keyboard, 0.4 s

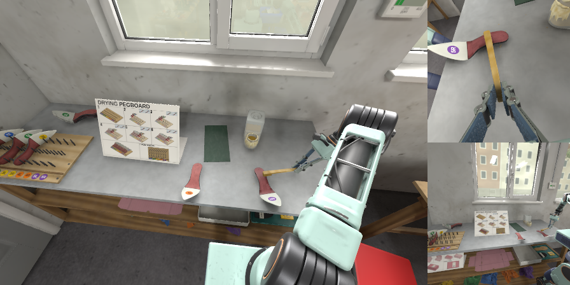R 403 712 462, -57 81 -16, -16 8 98, 13. Base. Head 6 49. Camera 762, 0 75 66, 100 0 0

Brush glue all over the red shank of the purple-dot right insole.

> a13 f3 w26 k6 q1 l1 x4
